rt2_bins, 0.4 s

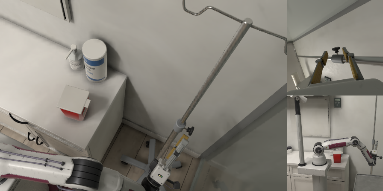R 407 -630 282, 83 -18 53, 54 1 -84, 58. Camera 22 -523 1338, 42 10 -90, 42 -90 10

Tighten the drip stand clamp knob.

0 148 124 140 128 128 128 152
